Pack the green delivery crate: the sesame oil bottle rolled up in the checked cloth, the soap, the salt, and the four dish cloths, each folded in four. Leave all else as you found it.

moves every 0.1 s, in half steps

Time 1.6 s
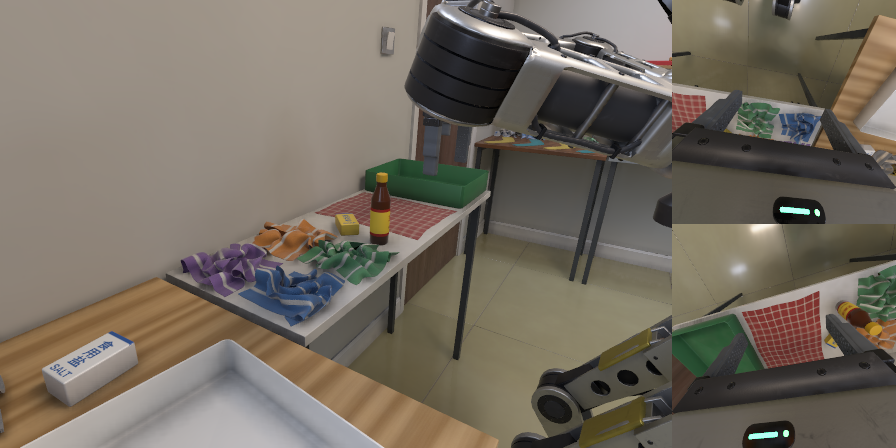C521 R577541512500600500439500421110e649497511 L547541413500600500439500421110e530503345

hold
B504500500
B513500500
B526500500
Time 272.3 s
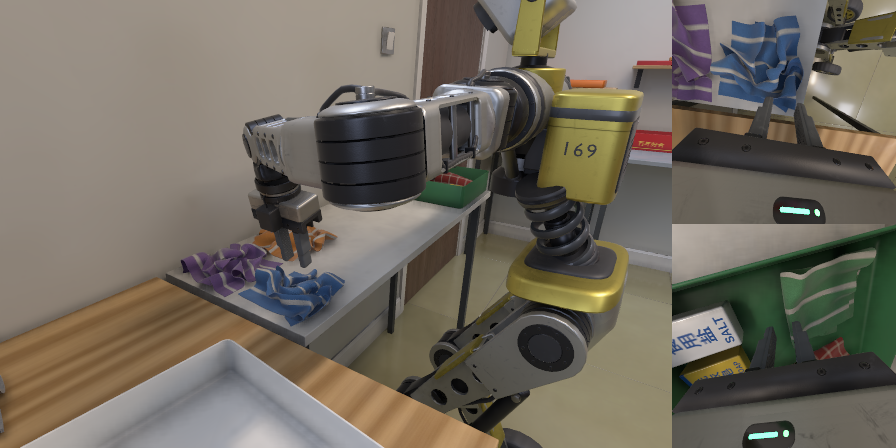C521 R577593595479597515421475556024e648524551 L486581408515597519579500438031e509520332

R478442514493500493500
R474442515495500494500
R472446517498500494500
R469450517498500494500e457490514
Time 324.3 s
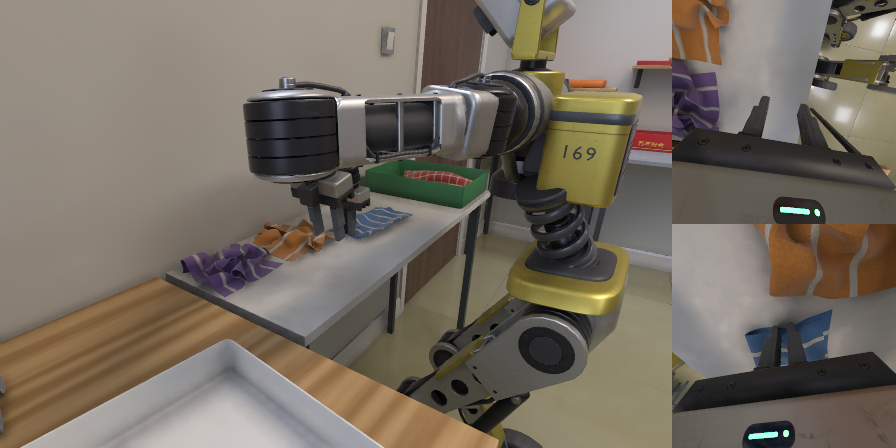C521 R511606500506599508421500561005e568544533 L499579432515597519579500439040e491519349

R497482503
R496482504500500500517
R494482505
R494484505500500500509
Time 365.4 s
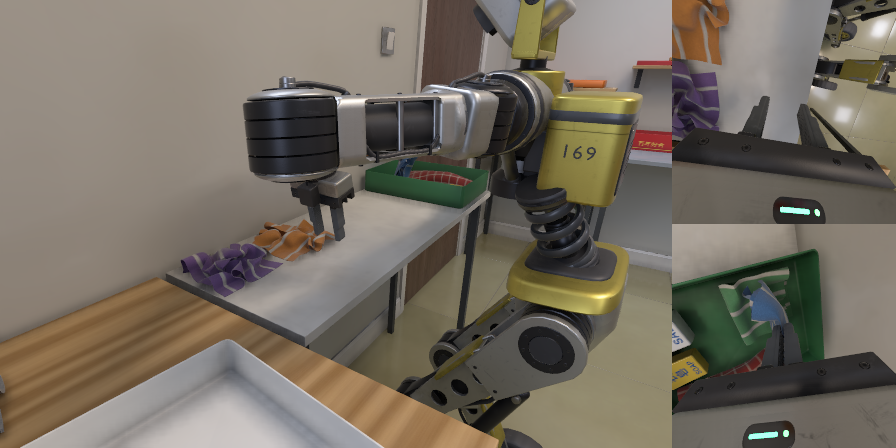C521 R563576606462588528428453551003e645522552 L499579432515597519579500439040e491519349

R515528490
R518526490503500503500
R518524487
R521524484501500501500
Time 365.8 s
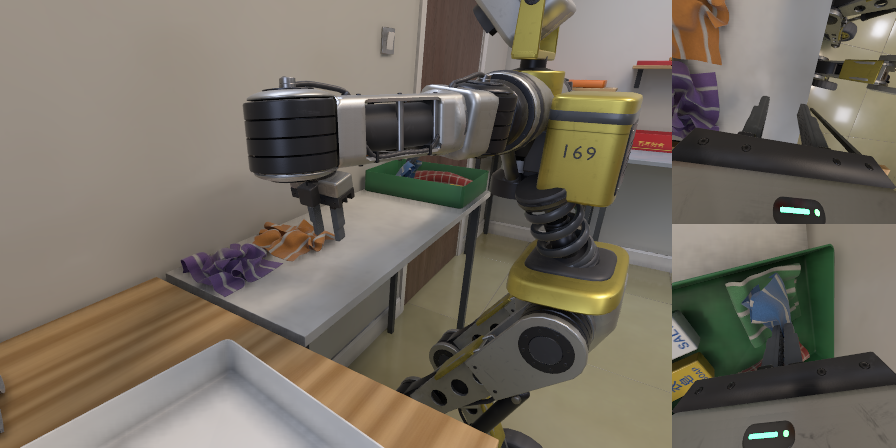C521 R567581603460587529429451550003e650522550 L499579432515597519579500439040e491519349

R521524484
R521526484
R521526487499500499500
R521526487497500497500
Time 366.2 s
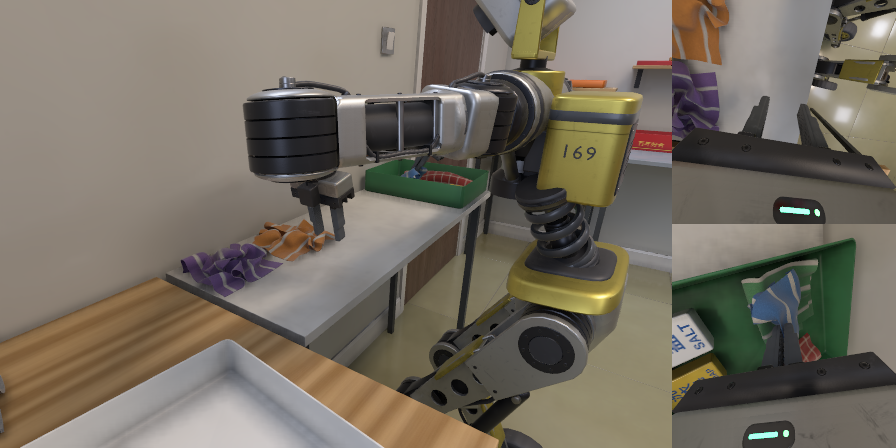C521 R571587600460587529429451550003e654522548 L499579432515597519579500439040e491519349

R519524486497500497500
R521526484496500496500
R522526486496500496500
R521526487496500496500
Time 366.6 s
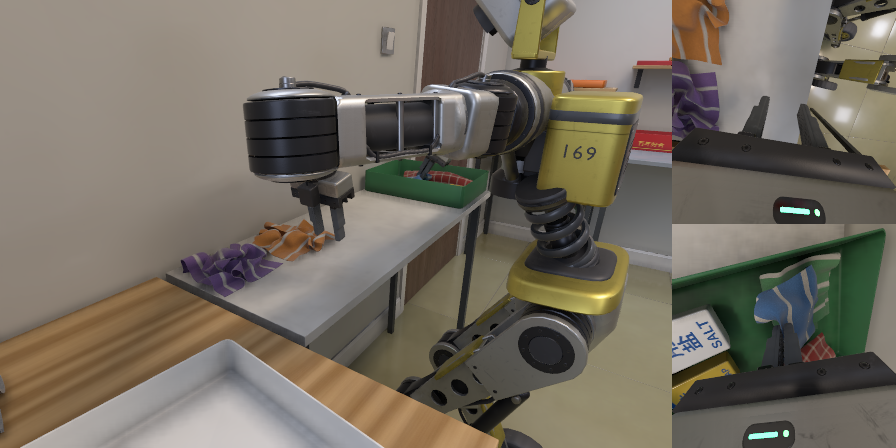C521 R576592597462589527428454552003e656522547 L499579432515597519579500439040e491519349

R518526487498500494500
R518524487498500494500
R516522488495500494500
R516520488495500494500
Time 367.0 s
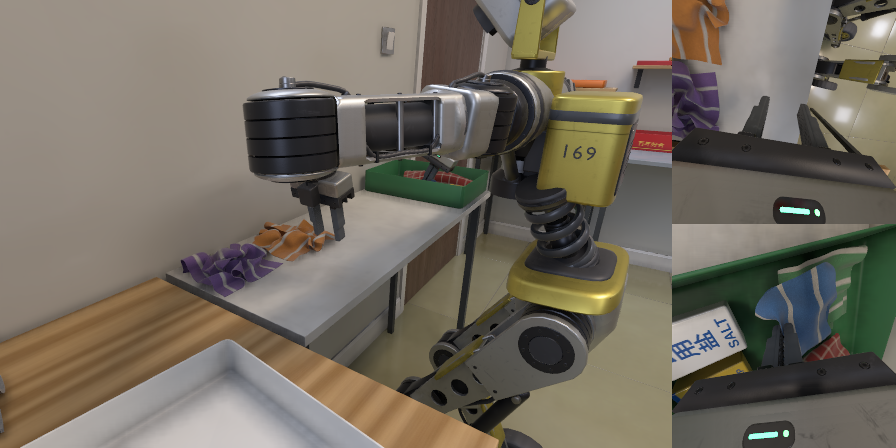C521 R579597594466591525426457552003e657522546 L499579432515597519579500439040e491519349

R510516491495500494500
R507512493496500493500
hold
hold
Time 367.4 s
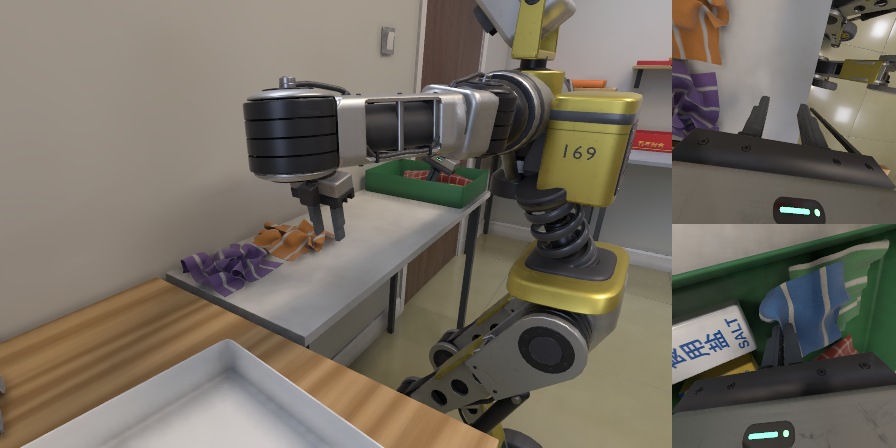C521 R581600593470593522424463554003e656523547 L499579432515597519579500439040e491519349

hold
hold
R503500500499500499506
R506498498496500496514
R507496496491500490500
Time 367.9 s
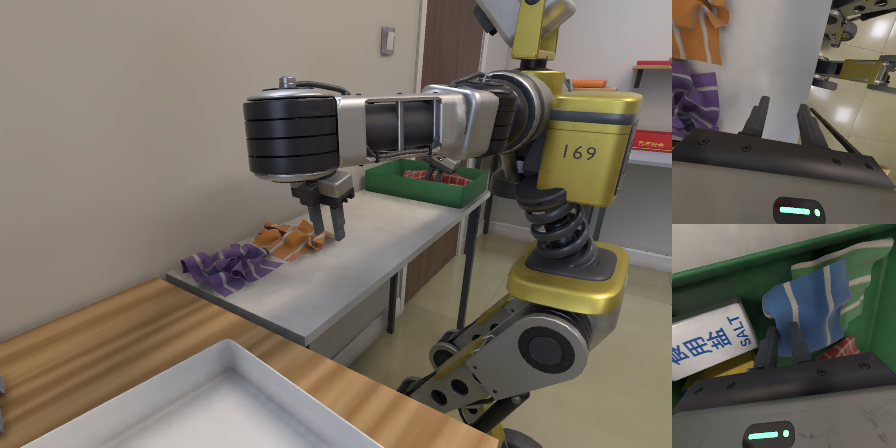C521 R582600592472594520423466555017e656523547 L499579432515597519579500439040e491519349

R507494493488500484500
R509492492486500481500
R510486494486500481500
R507478496488500484500
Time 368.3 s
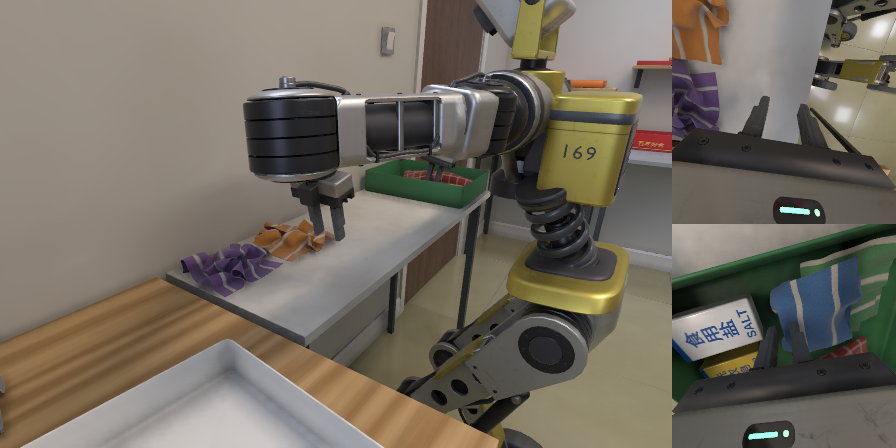C521 R584597591485598510420482557017e652523549 L499579432515597519579500439040e491519349

R504472496492500488500
R502466496496500493500
R497460497497500497505e497488503 Le500502500
R490456498497500497500
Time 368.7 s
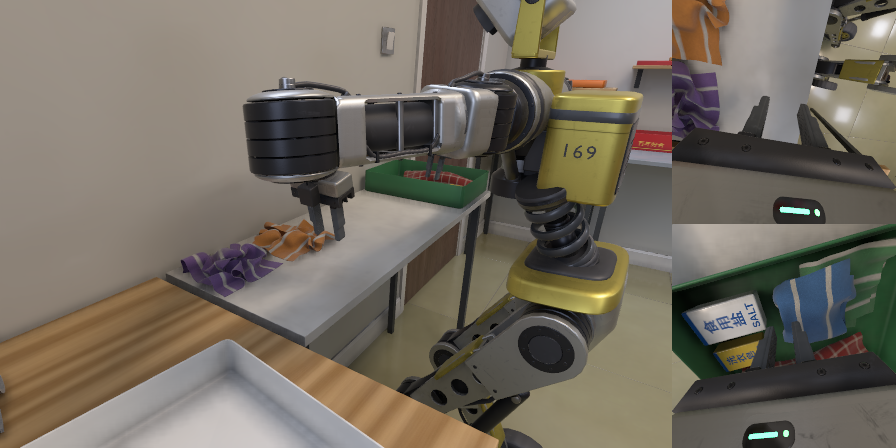C521 R584591590489599507419487558022e651522550 L499579432515597519579500439040e491519349

R480452499499500499504
R472452498499500499500
R466450498499500499505
R462450496497500497500
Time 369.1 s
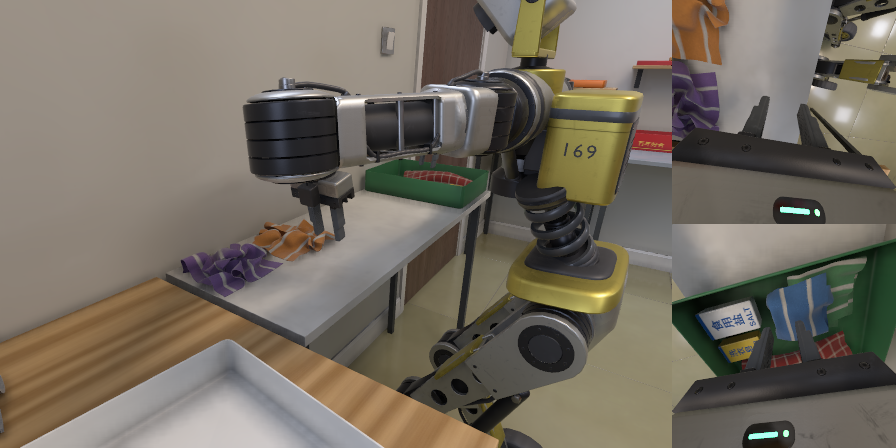C521 R578579590491599506419489558031e647521552 L499579432515597519579500439040e491519349

R458454495497500497503
R461464495
R470474497
R485486498
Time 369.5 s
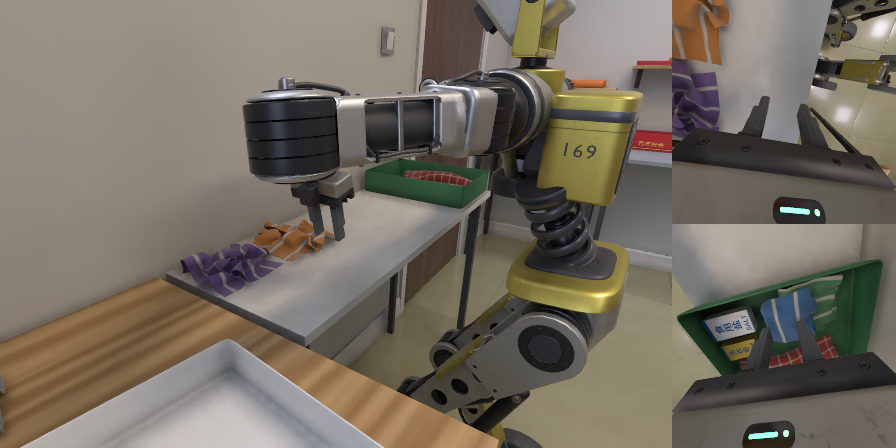C521 R570572589492600505419491558034e640520554 L499579432515597519579500439040e491519349

Re493488501
hold
hold
R490502482499500499500 L498500504
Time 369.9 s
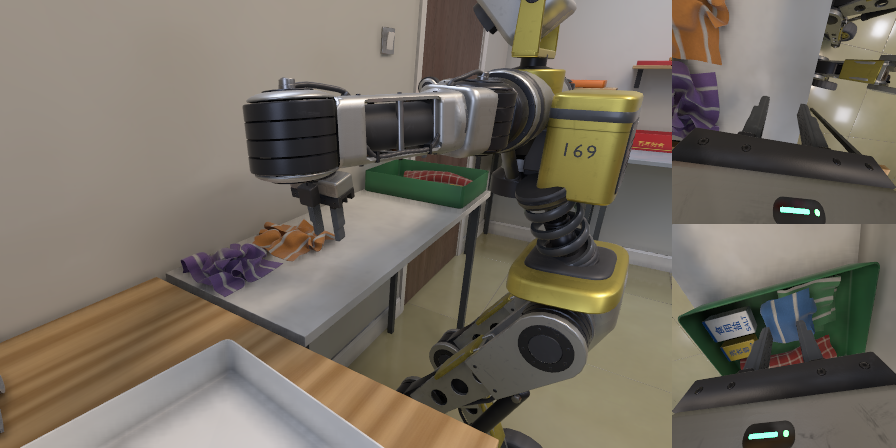C521 R570572589492600505419491558034e639519554 L499579432515597519579500439040e491519349

R475500463496500498500 L498500507
R460500440492500500500 L494500511
R451500423489500499500 L492498515
R444500416489500499500 L490498519
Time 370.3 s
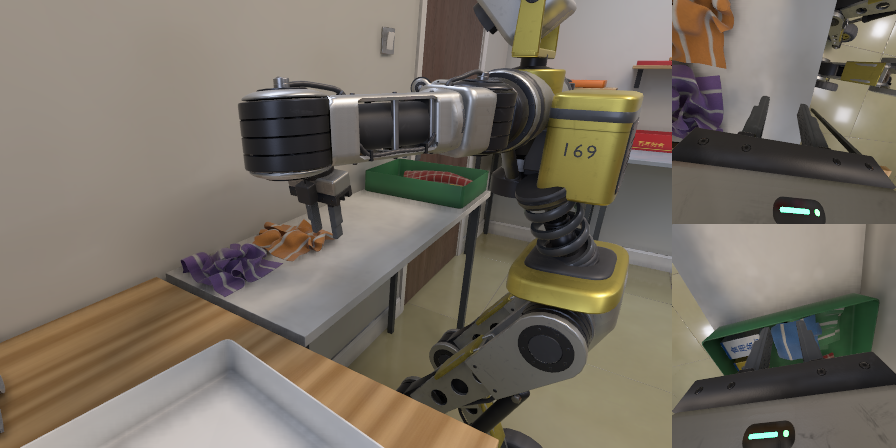C521 R561572575493600499419495558034e635519555 L498579435515597519579500439040e489519352

R443500415490502498500 L488500519
R445500415492502500500 L488500519
R445500415492502500500 L486500520
R445500415492500500500 L485500522
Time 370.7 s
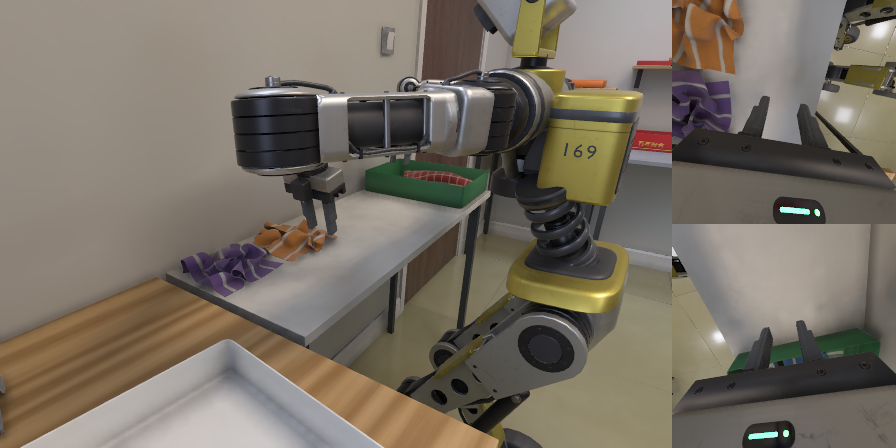C521 R549572557494600493420499559034e626520557 L495579439515597519579500439040e487519356

R445500415493500501500 L485500522
R445502415494502502500 L483500523
R444506413494502502500 L480502526
R444510410 L479504527
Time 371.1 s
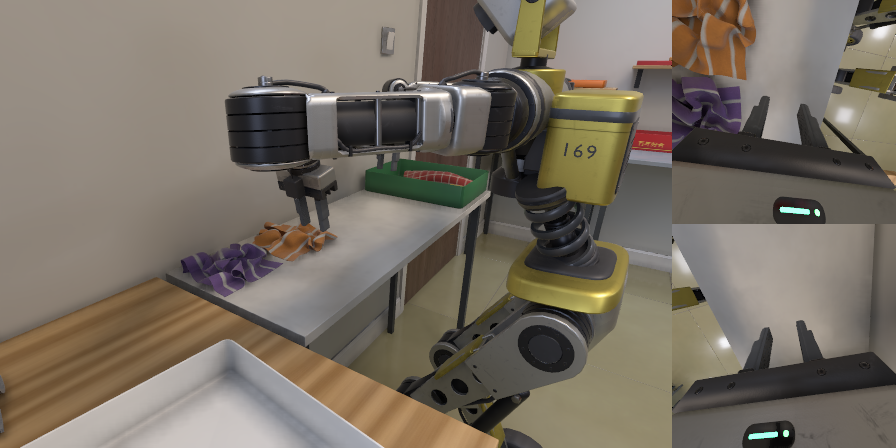C521 R537572538493599489420501560034e614521557 L491579444515597519579500439040e484519361

R444512410497500503500 L477506528
R444516410496500504500 L476508530
R447518413496502504500 L473510530
R450520416e433478485 L473510530e485492532
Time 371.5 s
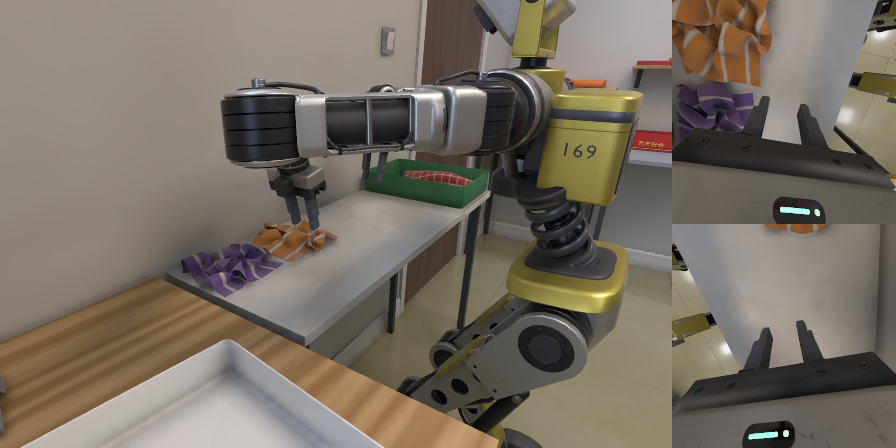C521 R526576519491599486421501561034e599524555 L486581450515597519579500439040e481520367

R454520421497500503500e437478481 L474510528e490492533
R457520431497500505500e443496478 L476512527e491500529
R461524435496500504500 L476516527e491504529
R464524441496500504500 L474518525
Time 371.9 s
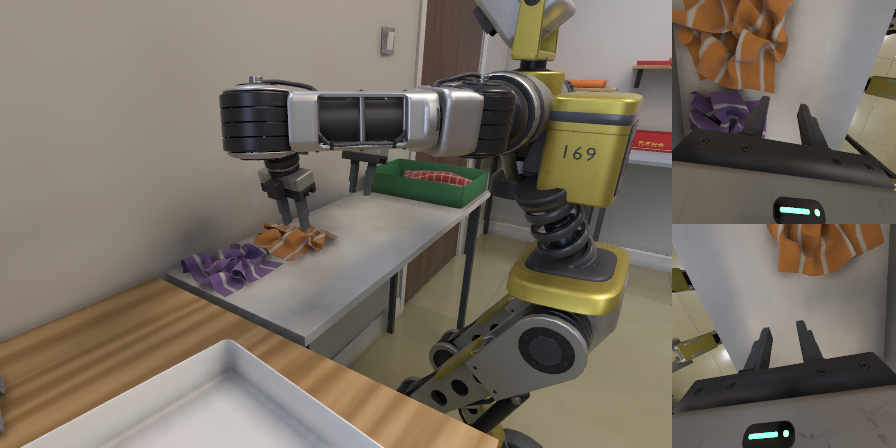C521 R517581504488598484421500561034e586522550 L481584457515597519579500439040e479519374

R467526441496500504500 L476522524499500501500
R469528447 L477528523
R472530453497500503500 L477528523499500501500
R479526465497500503500 L481524517
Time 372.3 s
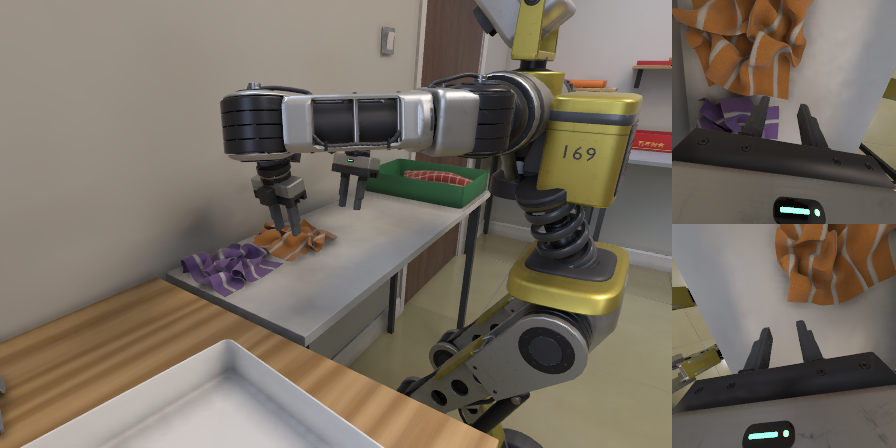C521 R510587493487597482421500561034e577526545 L476589461515597518579499439040e477521381

R487520477497500503500 L487518512
R495510488 L493510507
hold
hold
hold
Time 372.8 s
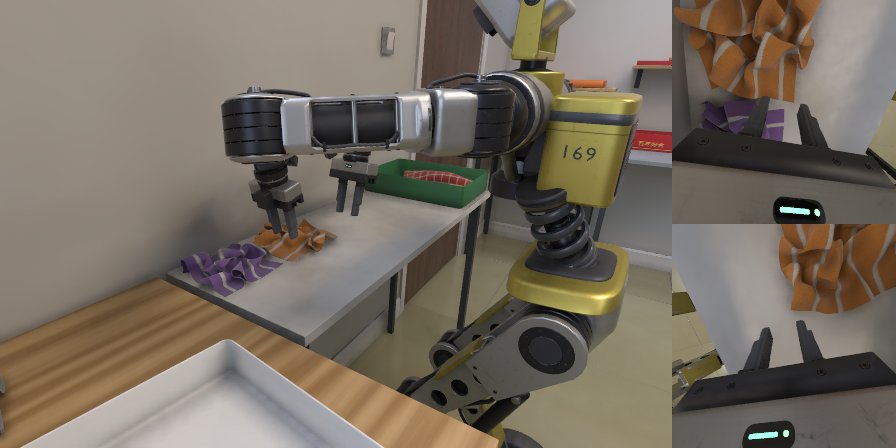C521 R509589491486597481421500561034e575528544 L474591463514597518579500439040e477522383

R489506499499508501500 L499508501499498501500
R476512497497518503500 L496516504497496503500
R468520497496526504500 L494526505496496504500
R465526497495528507500 L495530507496496504503
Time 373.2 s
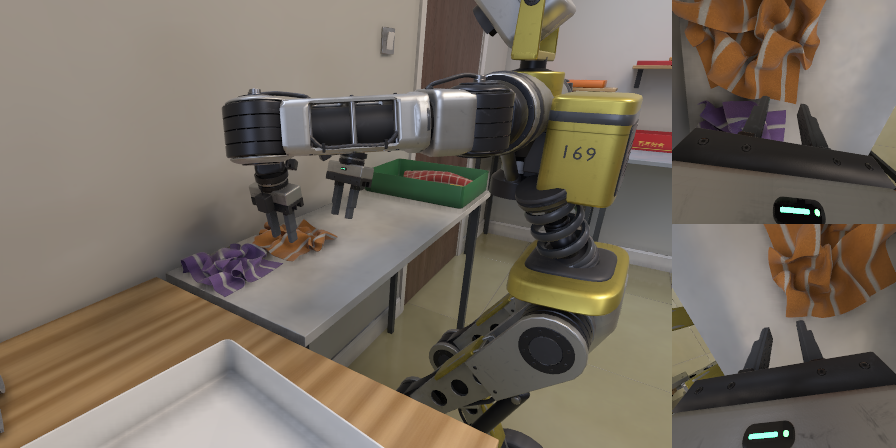C521 R505591491482597481428500570034e574529542 L474594463512598516580500440040e477523385

R472530496495522507500 L497530505497496503500
R483528499497516505500 L499528501497498503500
R490528501497510503500 L500526500
R494528500499506501500 L499522501500500503500
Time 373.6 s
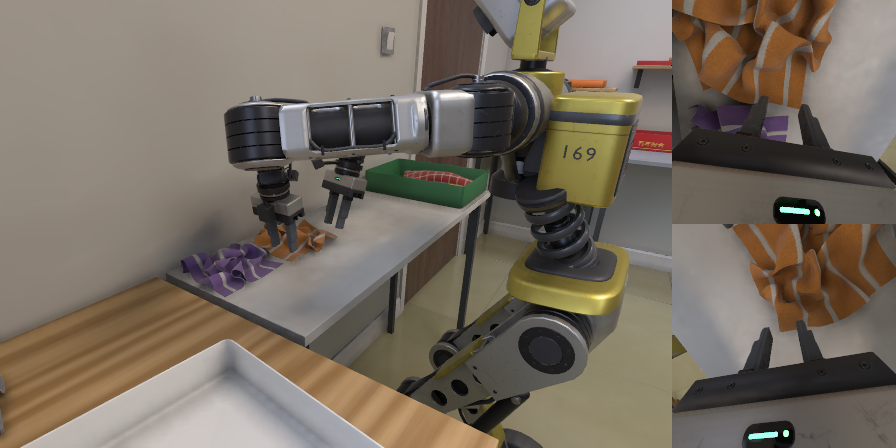C521 R500597490476595481438500578034e573534541 L473601464510598514581500442043e476526387

R497530500 L500520500
R500528500499502501500 L500518500499500501500
R499522501 L500514500
R499516501 L500508500
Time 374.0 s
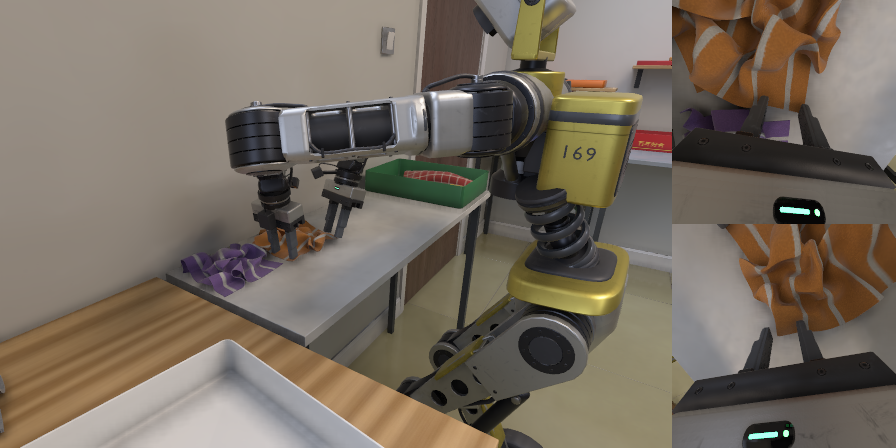C521 R500603490475595481439500579034e573537540 L473604464509599514581500442043e476527388

R500508500
hold
R500500500
hold
hold
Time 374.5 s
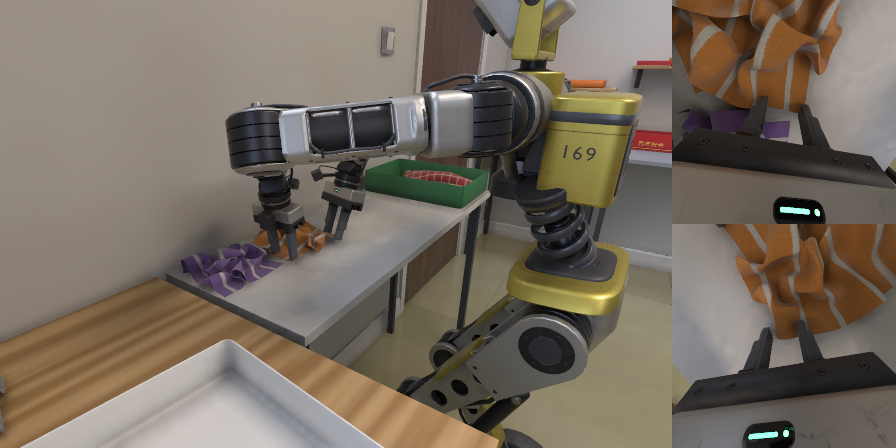C521 R500604490475595481439500579034e573537540 L473605464509599514581500442043e476527388

R500504500 L500504503
R499506499 L500508506
R499508499 L500510506
R499508499 L500510503
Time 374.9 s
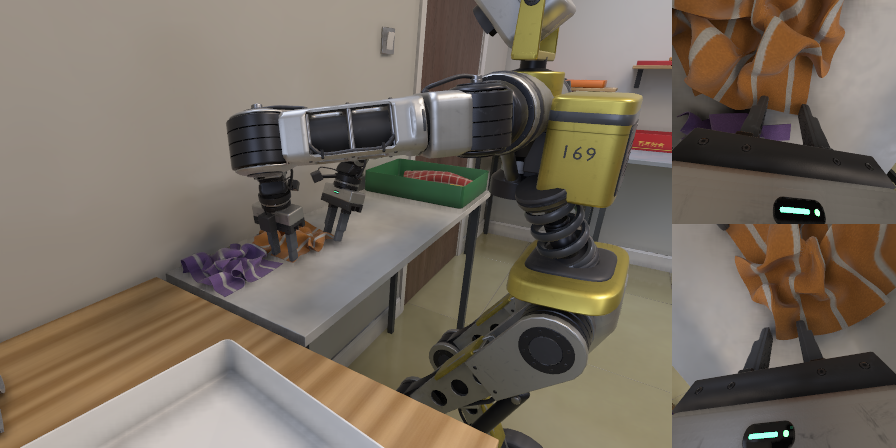C521 R500605490475595481439500579034e572538539 L473606465509599514581500442043e476528389

R499510499 L501512501500500500497
R496510498500500500497 L501512501500500500490
R497512500 L500510500500500500495
R499510501500500500496 L499510499500500500497
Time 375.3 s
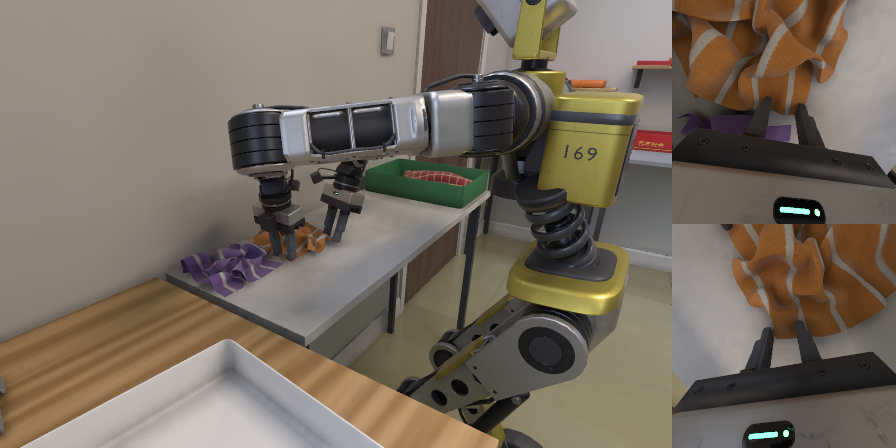C521 R499606490475595481439499579031e572538539 L473606465509599514581501442035e476528390

R500510503
R500510503500500497494 L497510500500500500496
hold
R500510503499500499496 L497510500500500500494
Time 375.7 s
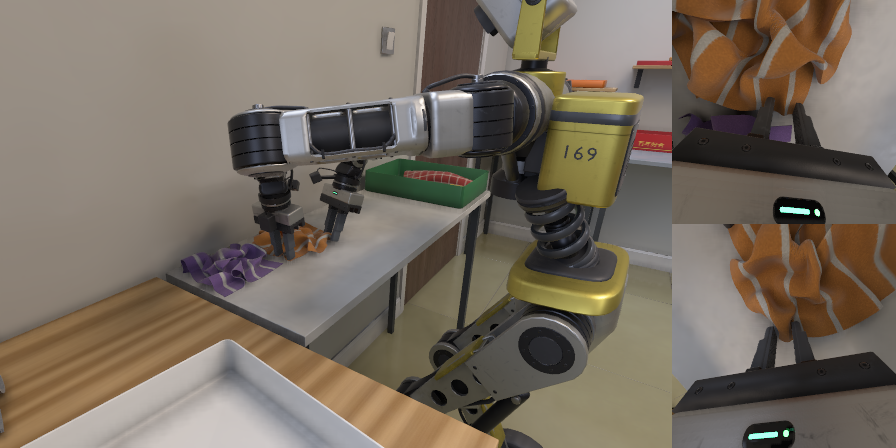C521 R499606490474595482439499579022e572538539 L473606465509599514581501442027e476528390

R498510504 L497510500
R498510504499500499496 L497512500500500500496
hold
R500510503500500497496 L497510500500500500495
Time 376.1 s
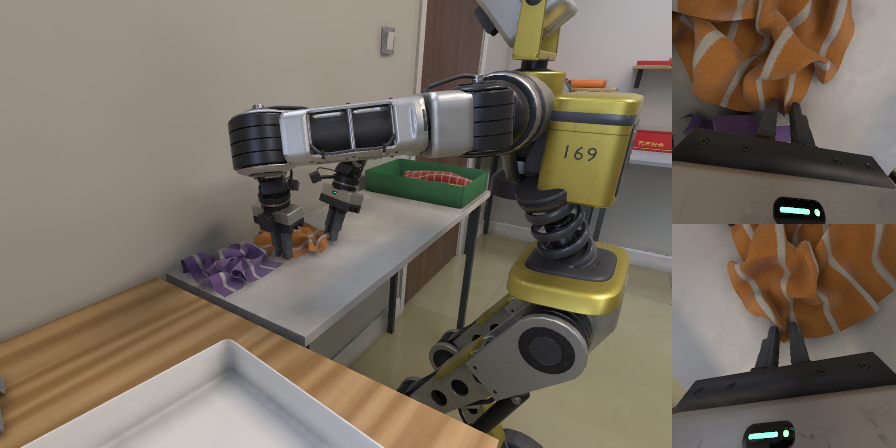C521 R498606491474595481439499579014e572538539 L473606465509599514581501442017e476528390

R498512504 L496510501
R498512504499500499497 L496512501499498499496
R498510504
R498510504501502499497 L497510500500500500497
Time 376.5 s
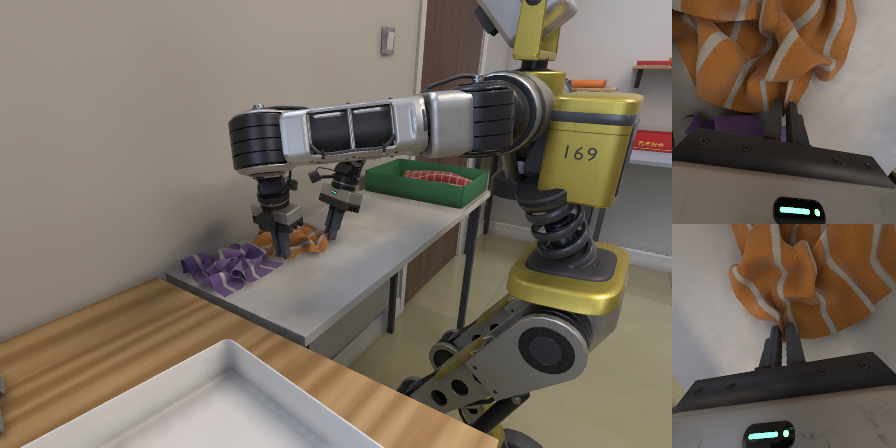C521 R498606491474595481439500579007e572538539 L472606466509599514582500442008e476528391

R497510505501502499500
L497510500
R497510505 L496510501
hold
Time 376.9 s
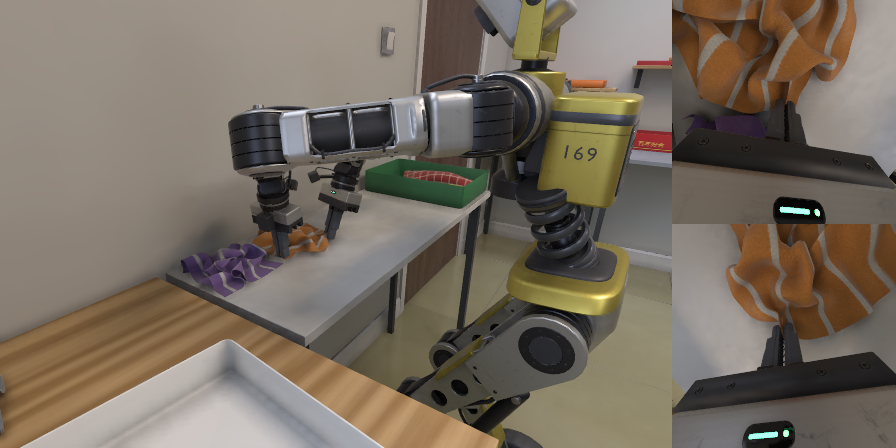C521 R498606492474595481440499580004e572538539 L472606466509599514581501442003e476528391

R498510504499500499490
L500512500
hold
hold
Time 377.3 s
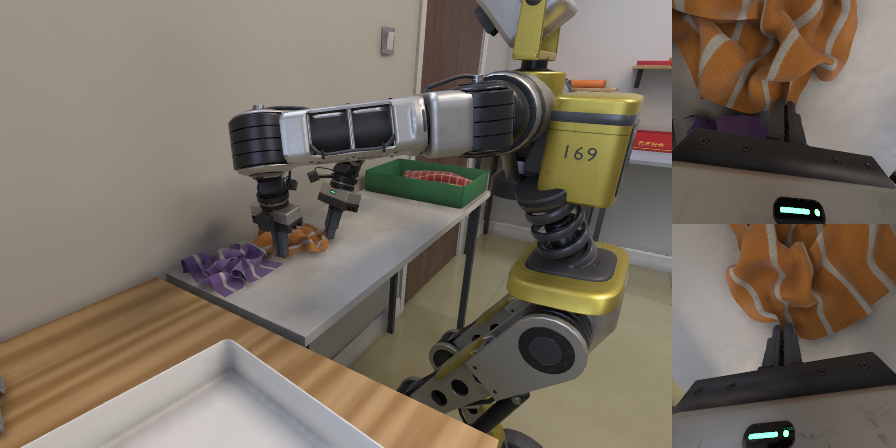C521 R497606492475595481439500580003e572538539 L472606466509599514581501442003e476529391

R501504504501498499500 L499506499
R502496506503498497500 L499498499
R504482507503496497500 L499482499
R506468510502492496500 L500466500500500497500
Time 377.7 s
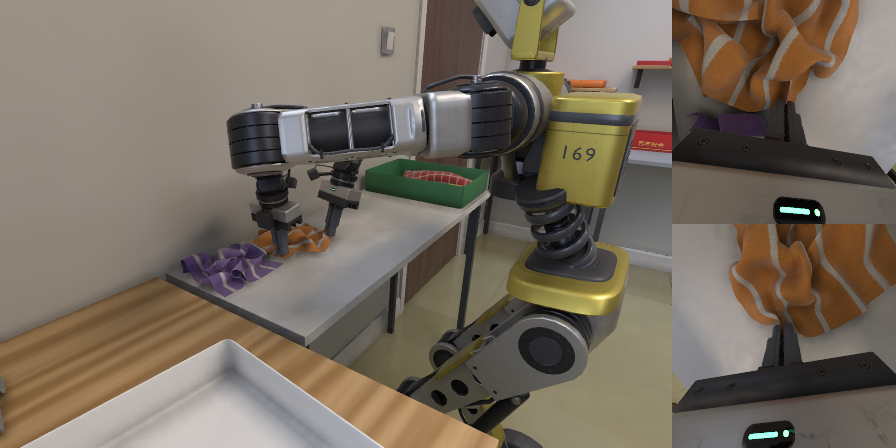C521 R498603493477595482437500578003e572537539 L472604466510599514581500442003e476528390

R508458512503490495500 L501456499
R508456515506486495500 L501454499
R506450519507480493500 L503450497
R503444524508476491500 L506444498
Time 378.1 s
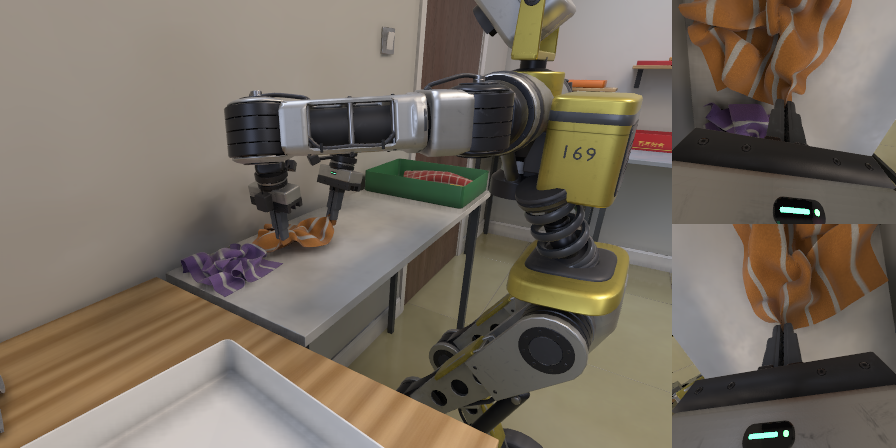C521 R500593497483597483428499570002e572531541 L472593466510598514581500442003e476524388

R503438527509474492500 L507438496
R507436529507476493500 L507436496
R510436529506484495500 L509434498
R514436525503492497500 L510436499
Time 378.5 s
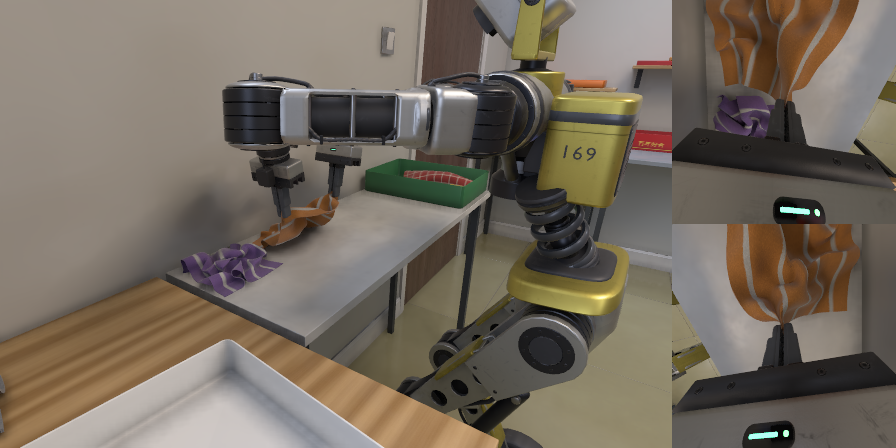C521 R501579503490599486419500559002e572523541 L474579465510598514581500442003e476519386

R520434520501496499500 L513434502e501468499
R523432520 L515432505e501468501
R527432519 L519432507e502466506
R530434519 L521436508500500500500e502472509
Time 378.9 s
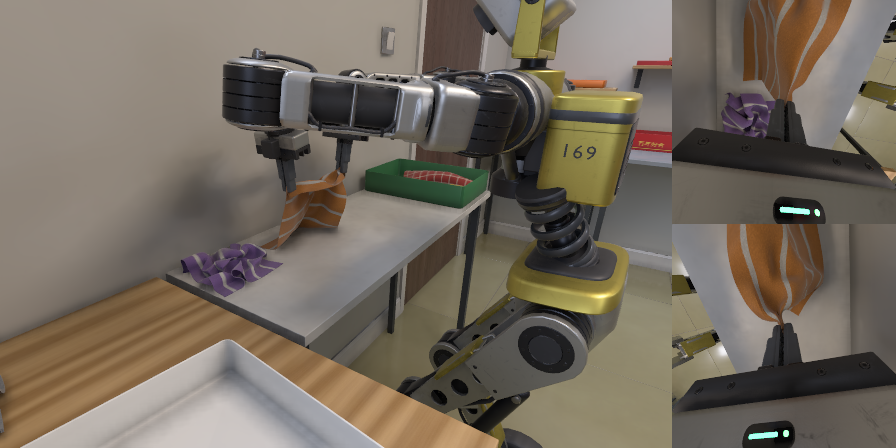C521 R506565507490599487418499558002e576516545 L478565466510598514581500442003e477512386

R534440520 L525440510e502476511
R537444521 L528444513e502476514
R541452522 L537450515e503474516
R548454524 L544452517
